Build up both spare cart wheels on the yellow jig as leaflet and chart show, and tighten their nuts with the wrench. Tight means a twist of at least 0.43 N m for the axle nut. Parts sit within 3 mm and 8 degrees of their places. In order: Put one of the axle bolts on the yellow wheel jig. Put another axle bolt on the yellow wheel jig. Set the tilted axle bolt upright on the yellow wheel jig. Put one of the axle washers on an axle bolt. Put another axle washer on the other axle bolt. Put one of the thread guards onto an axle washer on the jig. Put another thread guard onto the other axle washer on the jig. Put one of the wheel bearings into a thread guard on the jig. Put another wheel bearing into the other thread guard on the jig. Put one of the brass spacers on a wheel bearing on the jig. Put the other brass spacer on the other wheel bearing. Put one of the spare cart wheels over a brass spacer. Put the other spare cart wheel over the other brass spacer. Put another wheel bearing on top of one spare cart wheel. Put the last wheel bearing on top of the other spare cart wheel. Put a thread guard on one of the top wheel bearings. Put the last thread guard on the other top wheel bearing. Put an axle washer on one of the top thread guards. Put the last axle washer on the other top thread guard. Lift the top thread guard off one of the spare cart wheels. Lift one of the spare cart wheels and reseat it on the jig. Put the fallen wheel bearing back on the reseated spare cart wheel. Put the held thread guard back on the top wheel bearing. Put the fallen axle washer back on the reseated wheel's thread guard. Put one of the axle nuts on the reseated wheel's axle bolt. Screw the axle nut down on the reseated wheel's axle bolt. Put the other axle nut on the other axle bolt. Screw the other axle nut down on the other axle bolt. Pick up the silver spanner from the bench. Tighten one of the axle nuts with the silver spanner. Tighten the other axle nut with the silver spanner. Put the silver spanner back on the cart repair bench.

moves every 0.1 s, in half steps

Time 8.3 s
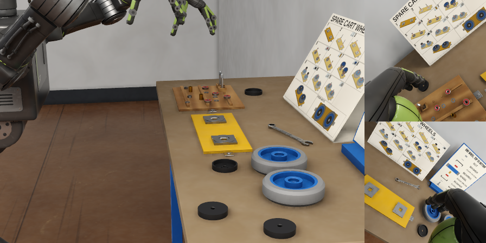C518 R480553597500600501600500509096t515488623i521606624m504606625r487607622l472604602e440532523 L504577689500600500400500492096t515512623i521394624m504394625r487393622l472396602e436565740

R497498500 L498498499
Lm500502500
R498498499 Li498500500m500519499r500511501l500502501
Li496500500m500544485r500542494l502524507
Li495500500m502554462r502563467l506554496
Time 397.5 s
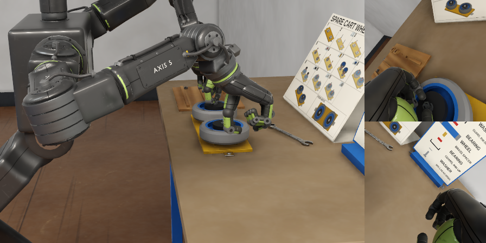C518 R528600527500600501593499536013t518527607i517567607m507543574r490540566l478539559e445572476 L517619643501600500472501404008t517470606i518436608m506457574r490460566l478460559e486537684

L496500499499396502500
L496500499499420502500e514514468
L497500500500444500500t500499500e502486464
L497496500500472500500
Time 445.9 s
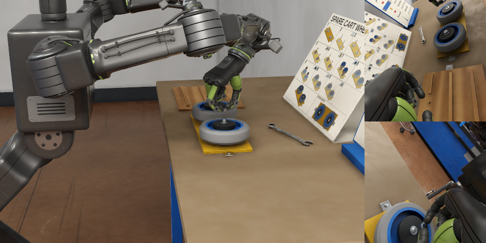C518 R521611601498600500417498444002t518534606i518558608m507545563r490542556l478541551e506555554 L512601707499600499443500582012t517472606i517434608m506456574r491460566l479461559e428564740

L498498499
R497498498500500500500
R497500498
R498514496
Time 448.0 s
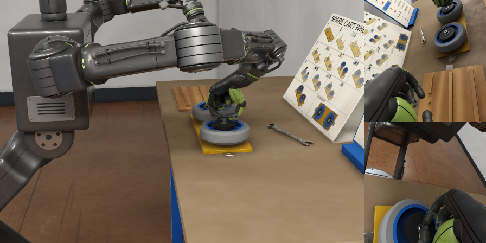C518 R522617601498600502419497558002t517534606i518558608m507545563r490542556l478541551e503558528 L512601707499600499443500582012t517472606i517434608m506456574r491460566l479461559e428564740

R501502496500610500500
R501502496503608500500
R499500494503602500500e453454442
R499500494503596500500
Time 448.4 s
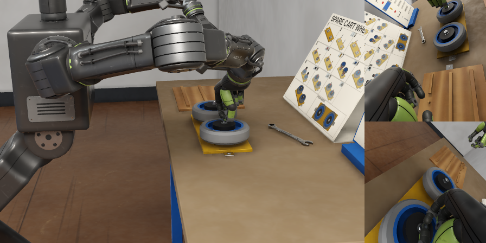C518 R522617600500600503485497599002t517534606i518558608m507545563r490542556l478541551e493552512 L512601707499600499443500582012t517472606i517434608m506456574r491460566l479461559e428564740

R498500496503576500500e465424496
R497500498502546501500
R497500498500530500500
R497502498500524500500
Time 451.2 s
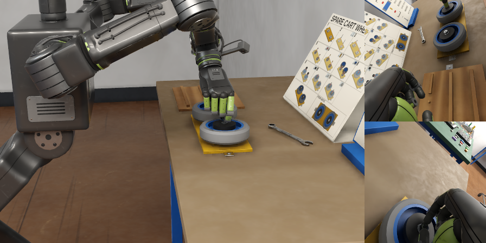C518 R521618599502600498515497401002t517534606i518557608m507545563r490542556l478541551e501542558 L512601707500600499443500582012t517472606i517434608m506456574r491460566l479461559e428564740

R496504499500554503500e486478542
R498502499500526503500
R498502499502508501500
hold
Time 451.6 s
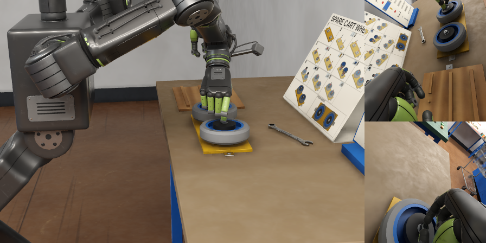C518 R521618600501600497490498400002t517534606i518557608m507545563r490542556l478541551e499539563 L512601707499600499443500582012t517472606i517434608m506456574r491460566l479461559e428564740

hold
R498500499503494502500t501503499i501496498
R497496500506486502500t500501500i500499500e495488494
R497496498506468502500t500498500i500502500
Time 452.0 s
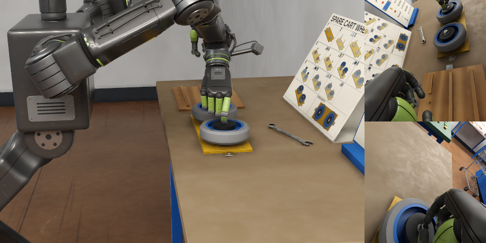C518 R521618600501600500495500400002t518534606i518558608m507545563r490542556l478541551e499538562 L512601707499600499443500582012t517472606i517434608m506456574r491460566l479461559e428564740

R497498498502448501500t500496500i500504500
R498498496500424500500t500496500
R500496497500402500500t500498500i500503500m500500501e495488454
R500496497500394500500t500501500i499502500m500499505r500498503l501498503e503504430
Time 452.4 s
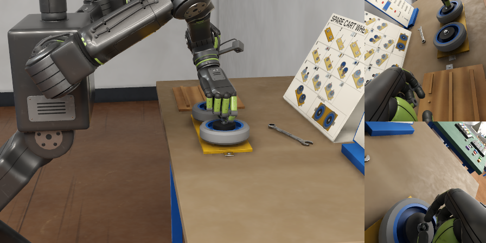C518 R521618599500600500549500413009t517529606i518562608m507545563r490542556l478541551e498535555 L512601707499600499443500582012t517472606i517434608m506456574r491460566l479461559e428564740

R500498497501392498500m500499506r500498506l500498505e507520410
R502498497501392498500m500500506r500499505
R502498497500392500500m500500506
R501496498500392500500m500500505r500500502l500500502e479510399
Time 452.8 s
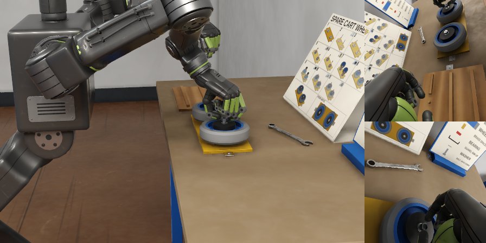C518 R521618599500600500597500476007t517531606i518563608m507544571r490541561l478539556e497538535 L512601707499600499443500582012t517472606i517434608m506456574r491460566l479461559e428564740

R500498500501392498500r500500502
R500498500501398498500r500500502l501500502e470520407
R501498498500404500500r500500502l501500502
R501498498500416500500r500500502
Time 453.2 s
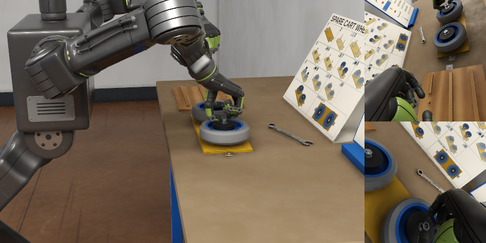C518 R521617600500600500586500551007t517531606i518563608m507544573r490541564l479539558e491542515 L512601707499600499443500582012t517472606i517434608m506456574r491460566l479461559e428564740

R501498498502430501500r500500502l500500501
R501498498502438501500l500500501e488506479
R503498500501440498500
R501498498501440498500e507550478
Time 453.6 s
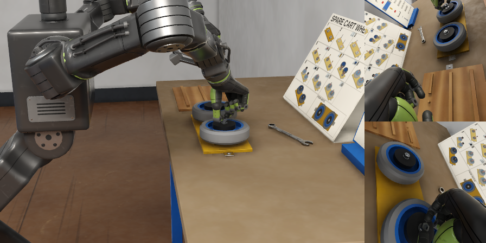C518 R522617600500600500551500586007t517531606i518563608m507544573r490541566l479539560e489544510 L512601707499600499443500582012t517472606i517434608m506456574r491460566l479461559e428564740

R501498498501438498500e515580476
R500498497501436498500e518588486
R498500499500428500500e525594504
R497500500498414499500e534592528
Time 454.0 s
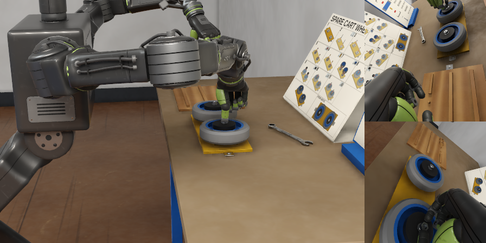C518 R522617600500600501504499600007t517531606i518563608m507544573r490541566l479539560e493563507 L512601707499600499443500582012t517472606i517434608m506456574r491460566l479461559e428564740

R496500499500402500500
R496498499500394500500
R497498500501390498500
R497498500501390498500e540508593
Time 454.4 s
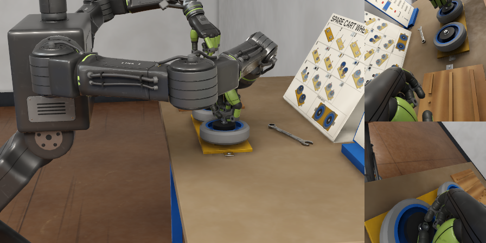C518 R522617601500600501433499574007t517531606i518563608m507544573r490541566l479539560e502574521 L512601707499600499443500582012t517472606i517434608m506456574r491460566l479461559e428564740

R496498499498392499500e532488597 Le500500500
R494498498497390498500
R495500496498390496500e517472590
R498498496500390497500e507438583
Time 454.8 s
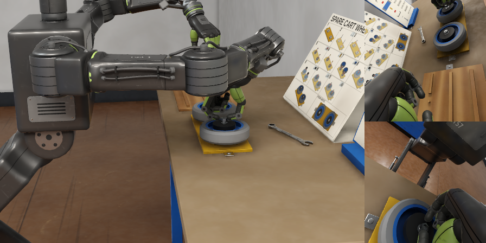C518 R521618601500600502400500501007t517531606i518563608m507544573r490541566l479539560e507571541 L512601707499600499443500582012t517472606i517434608m506456574r491460566l479461559e427564740

R498496496498400499500e500434573
R498496496498422499500
R498500496498450499500
hold
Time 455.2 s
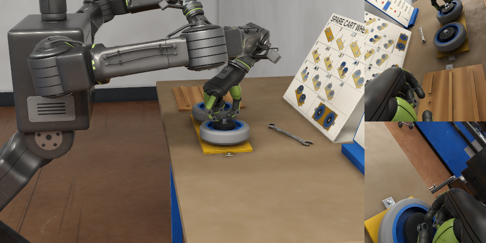C518 R521617600500600501416501445007t517531606i518563608m507544573r490541566l479539560e507562551 L512601707499600499443500582012t517472606i517434608m506456574r491460566l479461559e428564740

hold
R498498496500500500500
hold
R498498499
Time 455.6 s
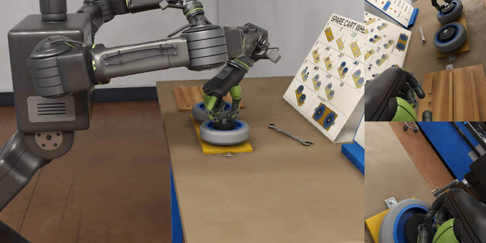C518 R521617600500600501418501443007t517531606i518563608m507544573r490541566l479539560e507562552 L512601707499600499443500582012t517472606i517434608m506456574r491460566l479461559e428564740

Rt500505500i501495500
hold
R497498498500502500500i501495500
R497498498500508500500t500498500i500499500
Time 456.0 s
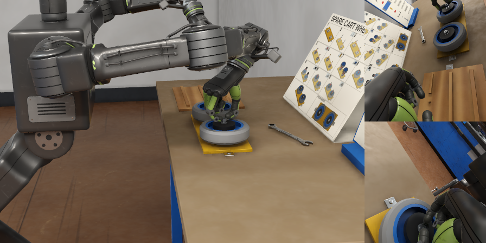C518 R521617600500600501417500445002t517534607i519559609m507544574r490541566l479539560e507562552 L512601707499600499443500582012t517472606i517434608m506456574r491460566l479461559e428564740

R498498499500520500500t500500498i500498498l500500499e500496497
R498500499501538498500t501503497i501496497m500500497r500500497l500500497
R500498497501560498500t501506497i501495497l501500497
R500500497500586500500m500500497r500500497e496504449
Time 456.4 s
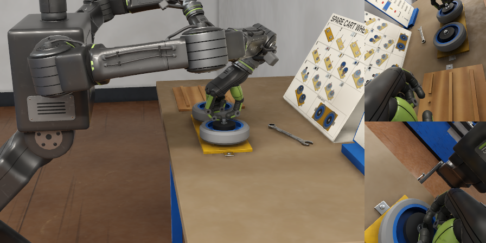C518 R521617601501600501403501477002t518534605i519558607m507544571r490541563l479539557e507563548 L512601707499600499443500582012t517472606i517434608m506456574r491460566l479461559e428564740

R501500498500604500500i501494497m500500497r500500497l501501498
R502500497500610500500m500500497l501500498e485500416
R501500496503610500500m500500497r500500497l500500498
R501500496503608500500m500500497r500500497l500500498e471488408
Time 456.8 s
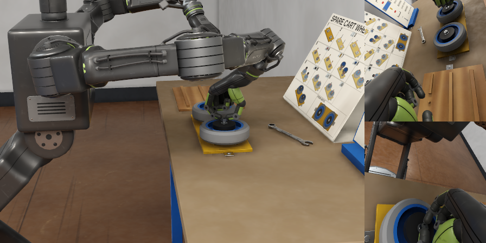C518 R522617601501600500417500556002t518534605i519558607m507544567r490540560l479540554e504563530 L512601707499600499443500582012t517472606i517434608m506456574r491460566l479461559e427564740

R501500496502608501500
R501500496500608500500m500500497r500501497l500501498e457472417
R500500497501604498500
R498498496501596498500e457450450
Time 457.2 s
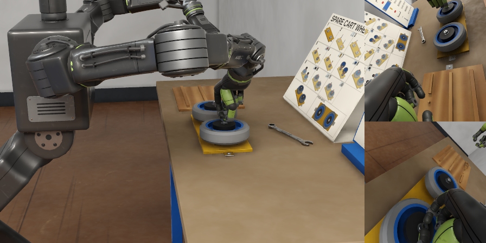C518 R522617600500600500482500598002t518534605i519558608m507544564r491541557l479541552e496557514 L512601707499600499443500582012t517472606i517434608m506456574r491460566l479461559e427564740

R498498496501588498500m500501499r499501499l500501499
R498498496501572498500e470426497
R497498498501556498500
R497500500501550498500e477414538
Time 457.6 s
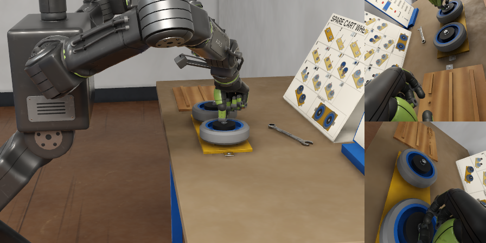C518 R522617600501600501533499594002t518534605i519558608m507545563r490542556l478542551e489542512 L512601707499600499443500582012t517472606i517434608m506456574r491460566l479461559e428564740

R497500500500548500500e471390571
R498498496500546500500e468392586
R496500495500538500500e477434560
R495500496500532503500
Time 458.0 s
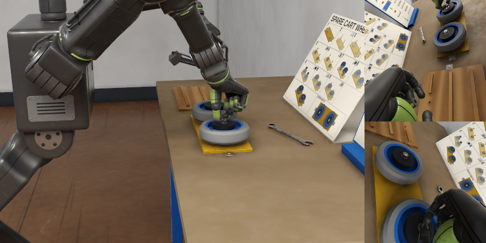C518 R522617600501600500560499580002t518534605i519558608m507545563r490542556l478542551e483522526 L512601707499600499443500582012t517472606i517434608m506456574r491460566l479461559e428564740

R498500496502532501500
R500500497500534500500e514528478
R500500497500532500500e518534476
R498500499500532500500e519532482
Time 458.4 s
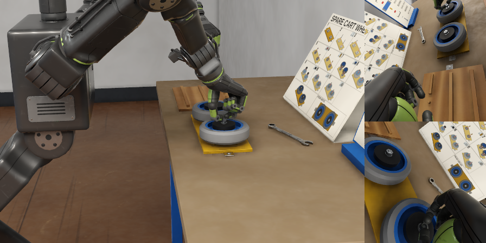C518 R522617600500600501577499564002t518534605i519558608m507545563r490542556l478542551e485526523 L512601707499600500443500582012t517472606i517434608m506456574r491460566l479461559e428564740

R498500499500546500500
R497500498500572500500
R497500498500594500500e533514553
R497500498500604500500
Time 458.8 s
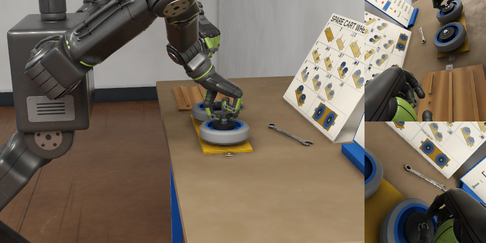C518 R522618599500600501599500512002t518534605i519558608m507545563r490542556l478542551e490529528 L512601707499600499443500582012t517472606i517434608m506456574r491460566l479461559e428564740

R497500498499608502500
R497500498499610502500
R496500499500612500500e539544575
R494500498499610502500
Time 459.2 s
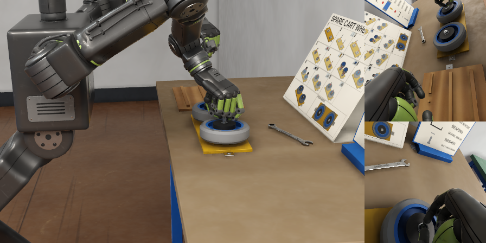C518 R521618600501600502576500436002t518534605i519558608m507545563r490542556l478542551e496533546 L512601707499600499443500582012t517472606i517434608m506456574r491460566l479461559e428564740

R494502495498610503500
R493502500499610502500e513526562
R494502501500604503500
R494500501500584503500e506518535
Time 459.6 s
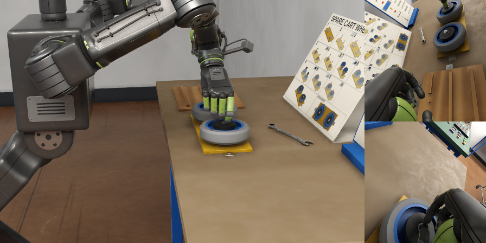C518 R521618600502600501509501400002t518534605i519558608m507545563r490542556l478542551e500540558 L512601707499600499443500582012t517472606i517434608m506456574r491460566l479461559e428564740

R496502499500558503500e494494531
R497500498500530503500
hold
hold
